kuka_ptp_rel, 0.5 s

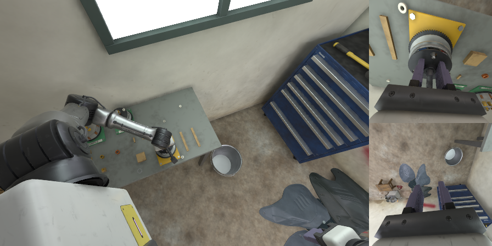R joints 98 56 -105 129 -92 80 -98, 400 -230 429, 0 0 -100, 16 99 1, 35. L joints -3 52 -48 116 24 -78 131, 251 309 89, 3 13 -99, -97 22 0, 28. Torso joints 572. Base. Head 54 65. Camera 195 49 899, 24 34 -91, 81 -58 0

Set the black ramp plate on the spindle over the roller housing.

L: PTP_REL {A1 -0.03, A2 -0.07, A3 -0.01, A4 -0.14, A5 -0.02, A6 0.09, A7 -0.05}
L: GRIP(42.7)
